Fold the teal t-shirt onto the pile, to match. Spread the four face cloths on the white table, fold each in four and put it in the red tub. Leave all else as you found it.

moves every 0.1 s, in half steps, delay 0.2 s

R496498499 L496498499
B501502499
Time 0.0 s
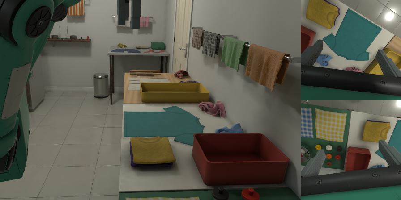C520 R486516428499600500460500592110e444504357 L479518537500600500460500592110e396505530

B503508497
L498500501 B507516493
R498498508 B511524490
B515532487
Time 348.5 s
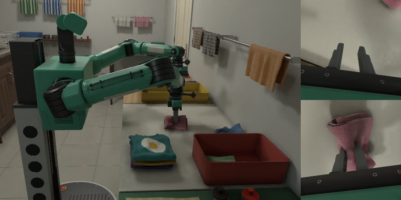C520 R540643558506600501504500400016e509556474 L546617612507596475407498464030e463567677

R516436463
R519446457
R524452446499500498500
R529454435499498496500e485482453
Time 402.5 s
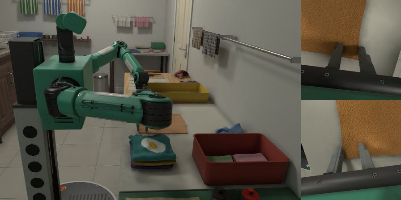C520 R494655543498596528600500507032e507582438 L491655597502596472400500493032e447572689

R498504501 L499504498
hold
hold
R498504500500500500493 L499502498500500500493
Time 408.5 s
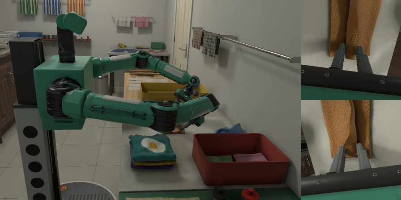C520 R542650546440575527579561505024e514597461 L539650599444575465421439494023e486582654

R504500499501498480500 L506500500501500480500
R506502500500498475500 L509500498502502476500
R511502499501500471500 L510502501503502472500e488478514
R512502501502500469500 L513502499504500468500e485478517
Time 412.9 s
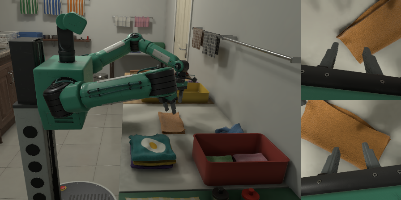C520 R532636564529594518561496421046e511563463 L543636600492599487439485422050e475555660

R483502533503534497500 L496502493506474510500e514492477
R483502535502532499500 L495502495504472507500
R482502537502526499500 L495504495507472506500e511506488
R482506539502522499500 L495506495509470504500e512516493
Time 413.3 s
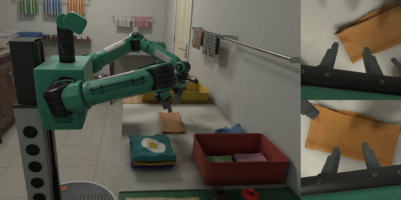C520 R528636571535593512540497408046e511561475 L543637599488599489457485411050e476553657

R483512541502520499500 L496512493509470504500
R485516544502520499500 L494516490510470502500
R484522547502520499500 L492520490512470503500
R484524547502518499500e494514564 L492522490512470503500e516514486
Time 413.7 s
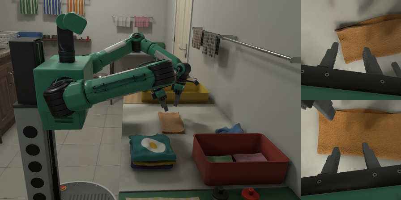C520 R525639581538592508524498403046e511563487 L542640598487599493479490403050e478554655

R484524547503516497500 L494524490512470503500e517526492
R487522544503516497500 L494522492510474502500e517522490
R489518536502512499500 L494516492508480502500
R494512525502508499500 L495512495506486501500
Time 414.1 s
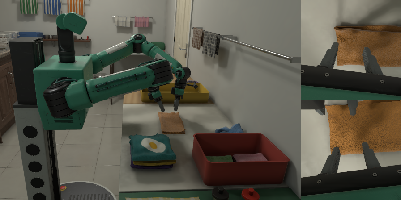C520 R522644591540591504512499401046e509565501 L541645596485599498500498400050e481557653

R495506511 L497506495502492500500
R497502503500502500500
hold
hold
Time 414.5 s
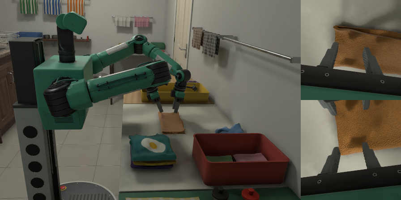C520 R521646595541591503508500400046e508567506 L540647595485599499507500400050e482557651

R499506496 L499506498
R501514496 L500514498
R501520496502500500500 L500520498502500500500
R501520496 L500520498
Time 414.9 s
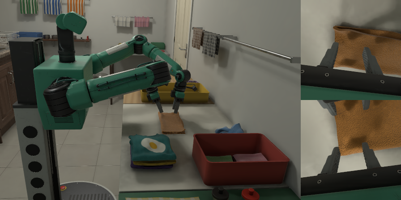C520 R522648594541591503507500400046e509568506 L540649595485599499507500400050e482558651

R501520494 L500522498
R501518496 L500518498
R500510498 L500510498
R499502498
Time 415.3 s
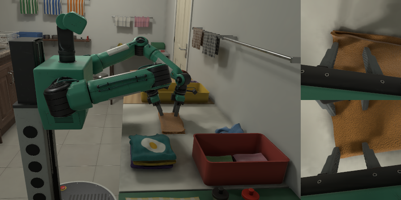C520 R522653594540591503507500400046e509571505 L541653595484599500507501400050e484560650

L499498498500500500497
L499498498500500500509
hold
hold
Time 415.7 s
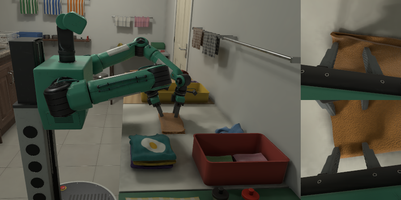C520 R522653594541591503508500400046e509571505 L541654595484599499507501400049e484561650

hold
R499500498 L496500499
R500502498 L496504499
R500504498 L496506499
R500504498 L497508497
L497508497
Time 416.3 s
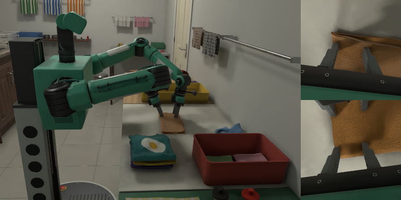C520 R522654594541591503507500400046e509572505 L541655595485599499507500400049e484561650

R500504498
R502504499
hold
hold
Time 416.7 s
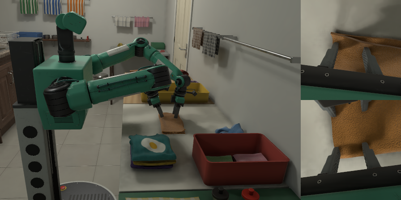C520 R523654594541591503508500400046e510572506 L541655595485599499507500400049e484561650

hold
R500504498500500500493 L496506499500500502493
hold
R500504500500500500493 L498506500500500500493
hold
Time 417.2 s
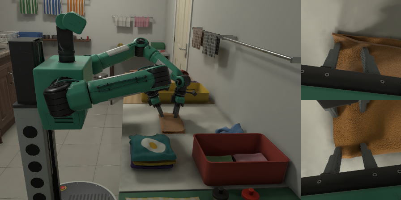C520 R523654594541591503508500400039e509572506 L541655595485599499507500400042e484562650

R500506500502500500493 L498506500502500500493
hold
R500506498502500500493 L498506500500500502493
hold
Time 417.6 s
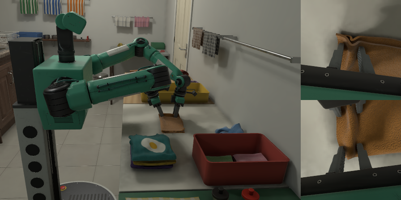C520 R523654594541591503507500400025e509572506 L541655595485599500507501400029e484561650

R500506498500500500493 L498506500500500500493
hold
R498506500500500500495 L496508499502500500493
hold
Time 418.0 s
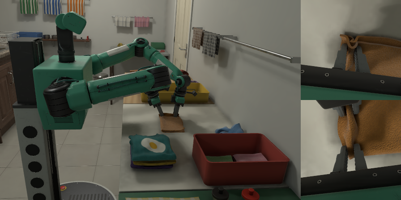C520 R523654594541591503508500400014e509572506 L541655595485599499507500400016e484562650

R499506498500500500496 L498506500500500500496
hold
hold
R500508498
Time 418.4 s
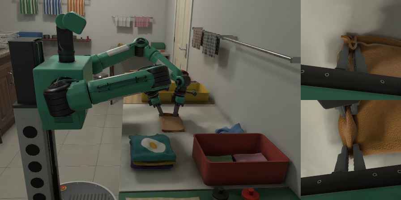C520 R523654594541591503507500400010e509572506 L541655595485599499507500400010e484562650

R499508498501500502496 L498506500501498502497
R499506498501500502504 L498506500501498502497
R498506500500500502504 L498508500500500500497
R498508500
L498506500500500500497
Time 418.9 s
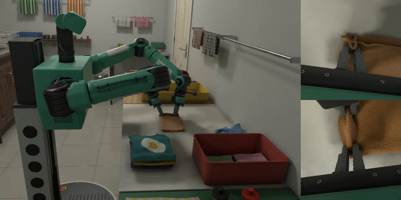C520 R523654594541591504507501400009e510572506 L541655595484599499507501400009e484562650

L498506500500500500497
L498506500500500500497
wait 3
R499494496504498501500 L499494498504498501500
R499482489510498502500 L498482493510498502500
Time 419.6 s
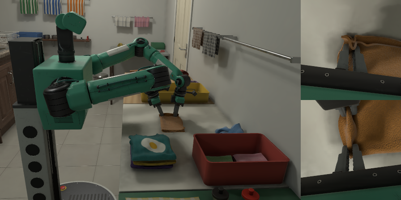C520 R523654594541591503507500400009e509572506 L541655595485599499507500400009e484562650

R500466484514500502500 L500466484514498502497
R500454475518498501504 L500454477518498501500
R498452468520498501500 L499452471520498501500
R499458463522498502500 L499460465522500502500
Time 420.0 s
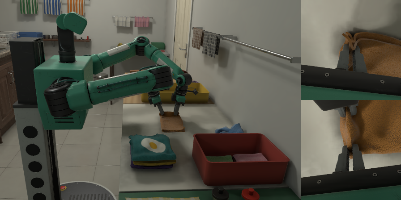C520 R524648591540591512508509401008e511569497 L541649593484598508508509401008e486557645

R502462453522498502500 L503464457524500502500
R504466445524498502500 L504470452524498502500
R503476441524498502500e501506397 L503478447524498502500e528508423
R501486440524498504500 L502488445524498502500e530522423
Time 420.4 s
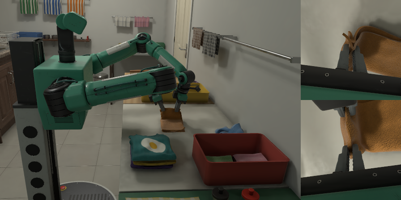C520 R524640582539588527509526404008e513568478 L542641584482595524508526404008e490551630

R503496441526500504500 L502498445526498503500
R503506439526500503500 L502506445526498503500
R503514441526498503500 L503512447526500503497
R501518449524498502500e480546408 L501518455527500501500
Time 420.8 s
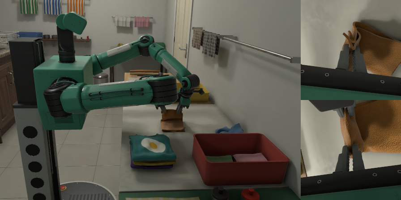C520 R525639569536582543509543410008e512573455 L543640572479589541509543410008e495555613

R501528457520498501500e479546427 L501526463522500502500
R500534467516500502500e482550440 L499530471516500500500
R500534477514500502500e486544459 L501532482512500501500
R500526485510500501500e489536470 L501526488510500501500
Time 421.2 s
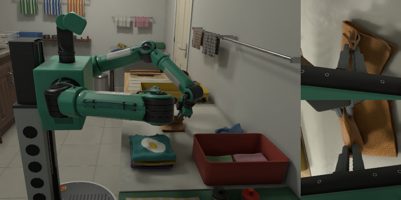C520 R525645559534575556509557418008e508583438 L543646563478581554508557418008e498562596

R498516493e495520488 L498514493
Re499510498 L498504500
hold
hold
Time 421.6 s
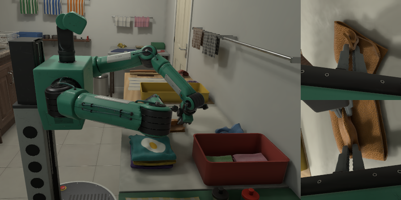C520 R526649557534573559509561421008e506588434 L544649561477578558508561421008e498565592

R497492503498500500520 L499492504499500498522
R497490503496500499500 L497488505494500499500
R497490503496500499500 L497490505
hold
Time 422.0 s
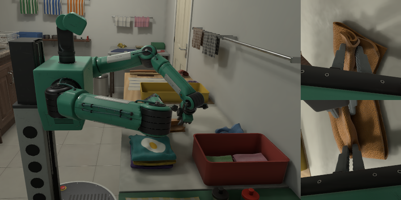C520 R525648557535573558509559420028e506587435 L544648561478580556509559420030e498564593

hold
hold
hold
hold
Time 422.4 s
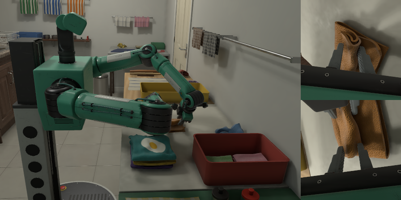C520 R525648557535574558509559420028e506586435 L544648562478580556508559419030e498564594

hold
hold
R499500506 L497498505
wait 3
R499498496494500500500 L499498496494500499500
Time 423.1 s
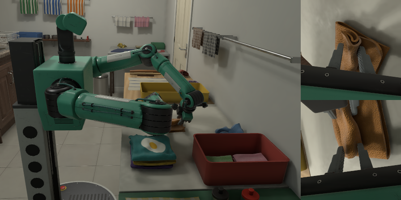C520 R526648558535574558509559420028e507586436 L543648562478580556509559419030e498564594

R498498491488500499500 L500498492488500497500
R497498487482500497500e505466520 L499500487482500497500
R498500483476500496500 L498500483478500498500
R499500479472500497500 L499500479474500497500
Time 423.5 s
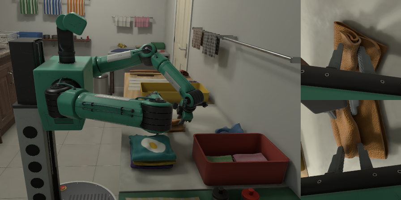C520 R526648556535577554509554416028e507582438 L544648561479583551509554416030e498563597

R500502477470500496500 L500502475470500496500
R502498478470500496500 L500502475470500496500
R501498480470500496500 L500502477470500496500
R501500480470500496500e505462536 L500504477470500496500
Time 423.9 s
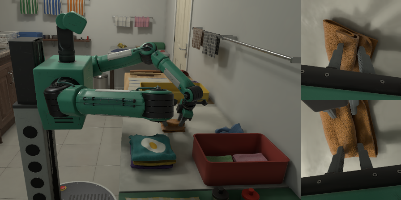C520 R526648551537585537511536407028e508574443 L544649556481592534510536407030e498562604

R500502477470500496500 L502504476470500496500
R501500471472500497500 L502502468472500497500
R501498463474500497500 L502498461474500497500
R502492459478502498500 L500494459478500498500
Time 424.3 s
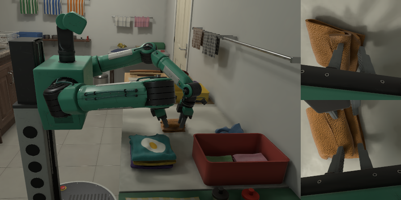C520 R526648546539590518511515402028e509567450 L545650551483598513511515402030e498564612

R503486466482500497500 L501484465482500497500
R500466484e491474502 L499462481
R498446500496500499500e490466499 L498442500
R495442511500500502500e490468506 L498438514
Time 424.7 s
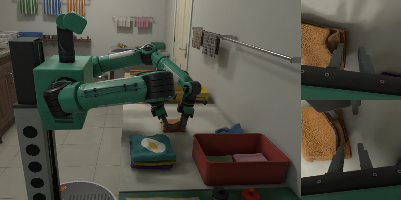C520 R527646539540591505511500401028e508562450 L546648543485599499511501401030e498565614

R495452519499500506500e495478511 L503446521
R497462528499500506500 L511458532
R496468532499500506500 L515464537
R495476530 L514472535
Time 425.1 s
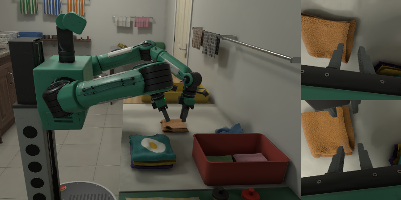C520 R527635542538592504511499401028e506556452 L546636546485599499511500401030e496560617

R494484523500500502500 L510480527
R497490514 L505488514
L501496504
hold
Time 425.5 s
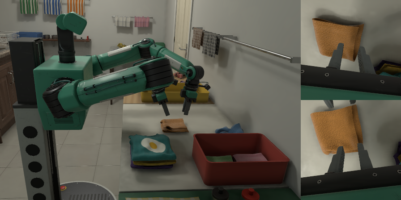C520 R526631547536593503511499401028e507554456 L549631552485599499511500401030e495558620

hold
hold
hold
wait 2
R499500498
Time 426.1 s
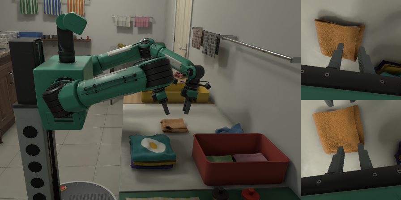C520 R526631547536593503511499401028e507554456 L550631552485599499511500401030e495558620

hold
R498498500
hold
R498498501500500500538 L498496508498504500500
R498498501500500502500 L498494522497510497500
L498490539495516497500
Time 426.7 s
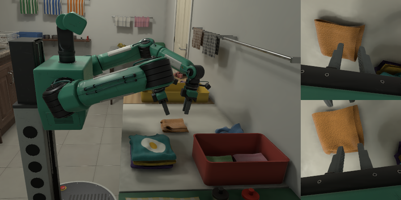C520 R526631547536593503511499401034e507554456 L549631553485599498510500400030e495558621

R500498502501500504500 L499488551493522494500
R499498504501498504500 L499486560491528494500e484496554
R499498504499498504500 L500486564491530494500
R499498504499498504500 L500486564492532492500
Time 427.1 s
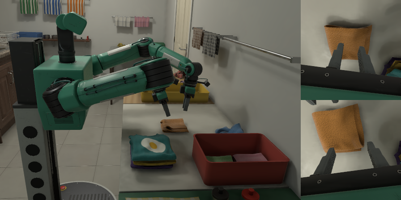C520 R527631548533594504512500401066e507555456 L550629563488599496494495400030e492557631

R501500504499500504500 L498486564492532492500
R502498507499500504500 L497486559491532494500
R502498509499498506500 L498486555491532494500
R500498508499498506500 L500488549492532492500
